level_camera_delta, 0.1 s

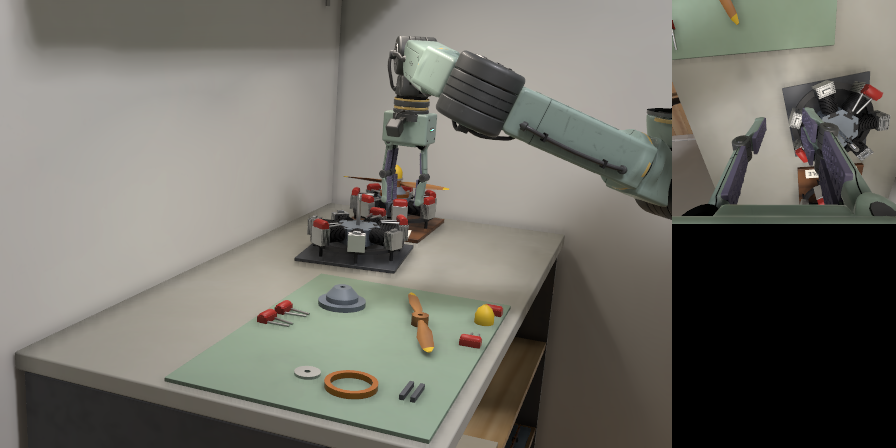R 140 293 1457, -1 100 0, -89 -1 45, 45. Base. Camera 442, 1 24 97, 100 -5 0

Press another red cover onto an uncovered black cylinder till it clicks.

R512512437500498499500 B500500500
